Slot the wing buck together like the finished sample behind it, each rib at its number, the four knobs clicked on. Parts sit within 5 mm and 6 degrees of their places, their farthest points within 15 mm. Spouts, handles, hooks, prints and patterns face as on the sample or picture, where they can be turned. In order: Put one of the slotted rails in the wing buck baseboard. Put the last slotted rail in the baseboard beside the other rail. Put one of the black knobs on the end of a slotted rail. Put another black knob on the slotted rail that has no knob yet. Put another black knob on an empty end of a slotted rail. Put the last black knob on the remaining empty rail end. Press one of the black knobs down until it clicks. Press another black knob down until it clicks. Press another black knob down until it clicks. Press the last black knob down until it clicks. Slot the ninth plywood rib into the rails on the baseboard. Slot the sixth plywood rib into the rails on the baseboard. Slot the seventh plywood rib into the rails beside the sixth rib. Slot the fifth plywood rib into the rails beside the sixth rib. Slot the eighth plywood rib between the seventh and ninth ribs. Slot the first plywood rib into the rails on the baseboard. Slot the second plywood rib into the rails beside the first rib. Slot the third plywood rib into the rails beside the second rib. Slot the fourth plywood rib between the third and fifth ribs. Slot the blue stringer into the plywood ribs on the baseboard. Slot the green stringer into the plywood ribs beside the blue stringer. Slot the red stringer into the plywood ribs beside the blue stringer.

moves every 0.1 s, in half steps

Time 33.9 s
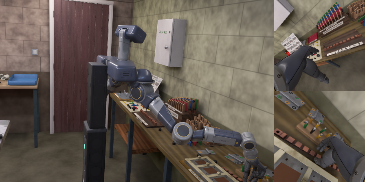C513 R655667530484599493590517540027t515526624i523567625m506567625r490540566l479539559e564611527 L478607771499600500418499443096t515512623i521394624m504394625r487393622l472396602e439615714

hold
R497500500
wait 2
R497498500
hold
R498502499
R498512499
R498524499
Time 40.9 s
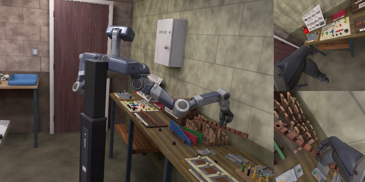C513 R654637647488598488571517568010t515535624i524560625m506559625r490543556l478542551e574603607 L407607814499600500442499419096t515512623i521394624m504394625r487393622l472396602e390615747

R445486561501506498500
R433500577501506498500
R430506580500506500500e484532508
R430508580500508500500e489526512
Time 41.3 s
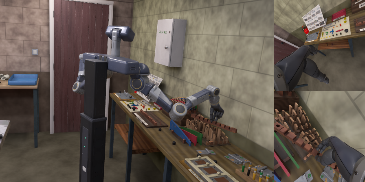C513 R640636663488599489574517565010t515535624i524560625m506559625r490543556l478542551e571610608 L407607814499600500442499419096t515512623i521394624m504394625r487393622l472396602e390615747

R431508579501508498500e490528517
R430508580503506500500e492526524
R430508580502506501500
R431508579500506500500
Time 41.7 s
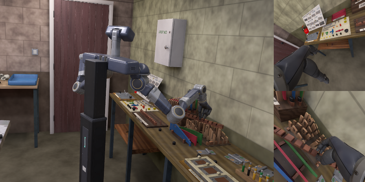C513 R625638681488599490578515561006t515537623i524558624m506558624r490543556l478542551e569615613 L407607814499600500442499419096t515512623i521394624m504394625r487393622l472396602e390615747

R431508579501508498500
R431508579501508498500e503512540
R431508579500506500500e505506544
R431506579500506500500t502518493i498492498m500492497e506504549
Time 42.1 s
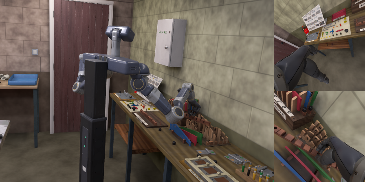C513 R610640699488599491581515557006t515537623i524558624m506558624r490543556l478542551e569618622 L407607814499600500442499419096t515512623i521394624m504394625r487393622l472396602e390615747

R431508579503508500500e504504555
R433508577503508500500e503504560
R433506577501506498500e502500564
R431508579501506498500e501496568
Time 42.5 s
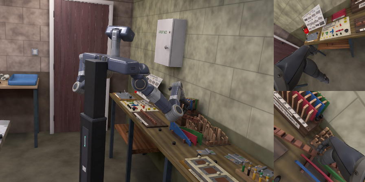C513 R595642717489599493584514552006t515537624i523557625m506558624r490543556l478542551e569619635 L407607814499600500442499419096t515512623i521394624m504394625r487393622l472396602e390615747

R431508579501508498500e498492573
R433508577501508498500e494490575
R433506577501506498500e490488577
R433506577501506498500e485486581
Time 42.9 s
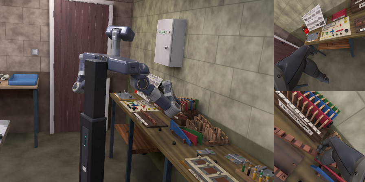C513 R580644735489599493587512548006t515537624i523557625m506557624r490543556l478542551e568617651 L407607814499600500442499419096t515512623i521394624m504394625r487393622l472396602e390615747

R433506577501506498500e479484582
R433508577503506500500e473482582
R431506579503508500500e468480583
R433506577501508498500e459476585
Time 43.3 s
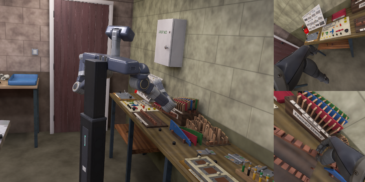C513 R565646753490599495590512543006t515537624i523557625m506557624r490543556l478542551e562613669 L407607814499600500442499419096t515512623i521394624m504394625r487393622l472396602e390615747

R433508577501506498500e452474581
R436514572501506498500e448476573
R442520564503506500500e447480565
R458532546503504500500
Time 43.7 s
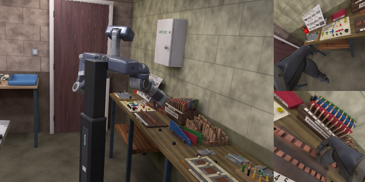C513 R551650769490599495592511539006t515537624i523557625m506558624r490543556l478542551e551608685 L407607814499600500442499419096t515512623i521394624m504394625r487393622l472396602e390615747

R475542526
R490540510
R497530500
R500516497500502500500
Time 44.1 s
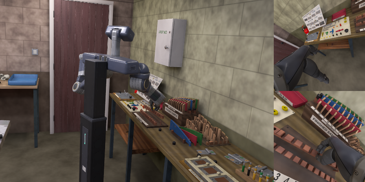C513 R548659773491599496592510538006t515537624i523557625m506557624r490543556l478542551e546609688 L407607814499600500442499419096t515512623i521394624m504394625r487393622l472396602e390615747

hold
hold
hold
hold
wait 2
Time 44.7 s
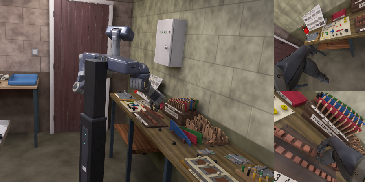C513 R548659774490599496592510537006t515537624i523557625m506558624r490543556l478542551e546609688 L407607814499600500442499419096t515512623i521394624m504394625r487393622l472396602e390615747

R501498496
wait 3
R500498497502502501500t503519493i499493498
R502498497502504501500
R502498497503506502500
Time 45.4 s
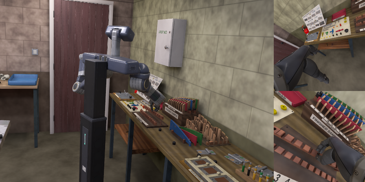C513 R548659773490599496593511536006t515537624i524557625m506558624r490543556l478542551e546610688 L407607814499600500442499419096t515512623i521394624m504394625r487393622l472396602e390615747

R501498498503506502500
R501498498503504500500
R501498498503504500500
hold
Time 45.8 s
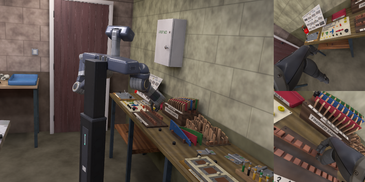C513 R548659774489599499594511533006t515537624i524557625m506558624r490543556l478542551e546610688 L407607814499600500442499419096t515512623i521394624m504394625r487393622l472396602e390615747

hold
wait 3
R500504497
R500510497
R500510497503500500500
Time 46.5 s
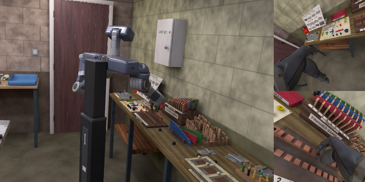C513 R548661774489599499594511532006t515537624i524557625m506558624r490543556l478542551e545610688 L407607814499600500442499419096t515512623i521394624m504394625r487393622l472396602e390615747

R500510497
R500514497
R498520496
R498524496
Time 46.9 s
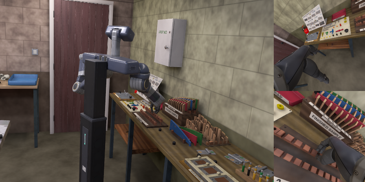C513 R548664774489599500594510532006t515537624i524557625m506558624r490543556l478542551e545612687 L407607814499600500442499419096t515512623i521394624m504394625r487393622l472396602e390615747

R500524497
R501520496
R501516496
R500510497
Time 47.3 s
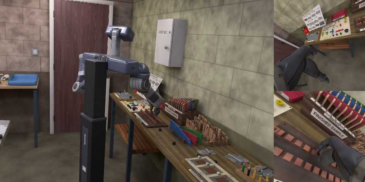C513 R548669774489599500594510532006t515537624i524557625m506558624r490543556l478542551e544613687 L407607814499600500442499419096t515512623i521394624m504394625r487393622l472396602e390615747

hold
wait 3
R500498497
R500502497t503514495i499494498m499494498
Rt501505498i500498499m500498499
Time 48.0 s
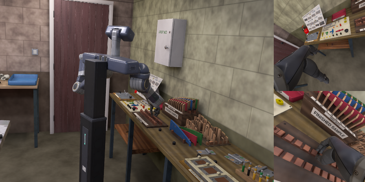C513 R548670774489599500594510532006t515537624i524558625m506558624r490543556l478542551e543614687 L407607814499600500442499419096t515512623i521394624m504394625r487393622l472396602e390615747

Rt500499500i500501500m500501500
Rt500498500i500502500m500502500
Rt500497500i500504500m500504500
Rt500495500i500505500m500504500
Rt500490500i500507500m500506500r500500503l501498502
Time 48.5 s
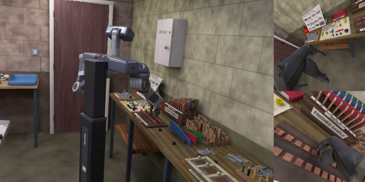C513 R548670774489599500594510532011t515536623i524561625m506562624r490543556l478542551e543614687 L407607814499600500442499419096t515512623i521394624m504394625r487393622l472396602e390615747

Rt500488501r500499504l500499503
R498498496500500500500t500487502m500503501r500498507l501498506
Rt500487502r500499504l500499504
Rt500486502r500500504
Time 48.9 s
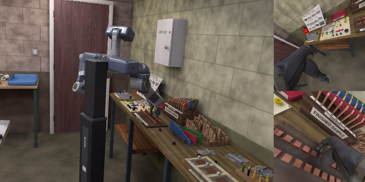C513 R549671774489599500594510532019t516532623i524567625m506566625r490541562l479540556e543613687 L407607814499600500442499419096t515512623i521394624m504394625r487393622l472396602e390615747

Rt499486502r500500502l500500502
Rt499485502r500500502
Rt499484503m500501500r500500502
Rl500500501
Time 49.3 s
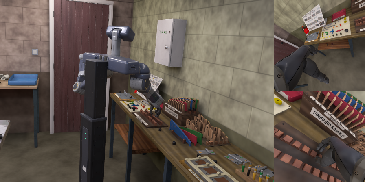C513 R549670774489599500594510532021t516531623i524567625m506566625r490541565l478540558e543613687 L407607814499600500442499419096t515512623i521394624m504394625r487393622l472396602e390615747

R491496496t499483502r500499501l500500501
R489480494
R488458496t498482502e511484506
R490428497
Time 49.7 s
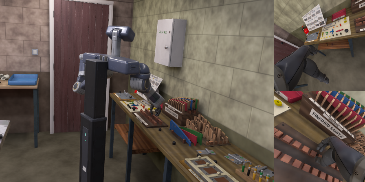C513 R550667774490599500594510532022t516530624i524567625m506567626r490540566l478540559e545612687 L407607814499600500442499419096t515512623i521394624m504394625r487393622l472396602e390615747

R490410497t498481502
R496412495t499498500
R501432496t501510499
R504452498t501513499
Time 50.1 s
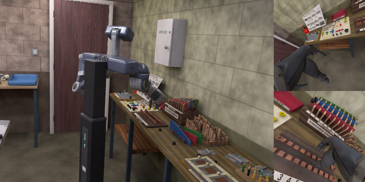C513 R548649774489599500594510532035t514517626i524567625m506567626r490540566l478540559e547607689 L406607814500600500442499419096t515512623i521394624m504394625r487393622l472396602e390615747

R503468500
R500484497
hold
hold
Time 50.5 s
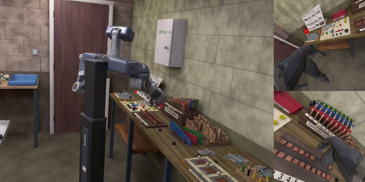C513 R548645774489599500594510532026t515526625i524567625m506567626r490540566l478540559e548605689 L407607814499600500442499419096t515512623i521394624m504394625r487393622l472396602e390615747

hold
B500499500
B496493495
B488482486
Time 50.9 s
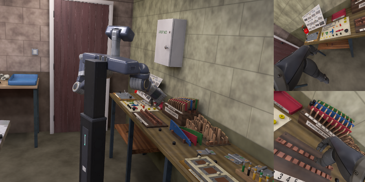C513 R549646773489599499594510532026t515526625i524567625m506567626r490540566l478540559e548605688 L408608814499600499441499419096t515512623i521394624m504394625r487393622l472396602e391615746

R502496491 B479469477
B473459471
B470453468
B469453467
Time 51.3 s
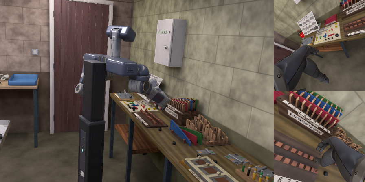C513 R560645744489599501597510524026t515526625i524567625m506567626r490540566l478540559e553606660 L423607797499600500435499424096t515512623i521394624m504394625r487393622l472396602e400615732

B471457469
B477465474
B484475481
B492488491
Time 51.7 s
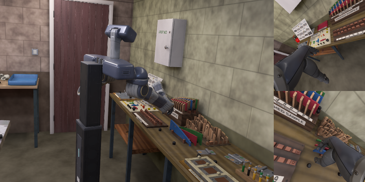C513 R568645717489599502598510516026t515526625i524567625m506567626r490540566l478540559e553605635 L436607780499600500429500430096t515512623i521394624m504394625r487393622l472396602e408615717

hold
hold
hold
hold
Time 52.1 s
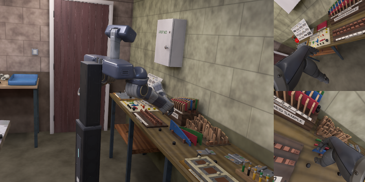C513 R568646718489599501598511516026t515526625i524567625m506567626r490540566l478540559e553605634 L436608782499600499429499430096t515512623i521394624m504394625r487393622l472396602e408615717

hold
hold
hold
hold
